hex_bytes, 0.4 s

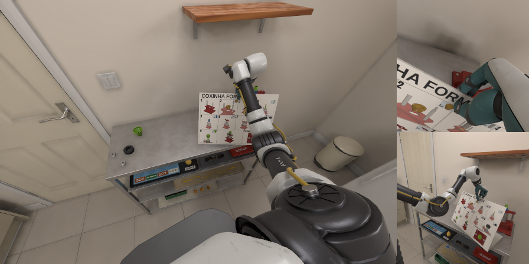R 210 436 640, 0 100 -8, 11 8 99, 0, tips 14 40 124, 23 53 126, 6 56 123, -10 41 57, -22 41 52. Base. Head -27 48. Camera 698, 0 75 67, 100 0 0

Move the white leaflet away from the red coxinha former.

7F062277E64480E7EDFFF800800800800800800800800800800800800800800800800800800800800
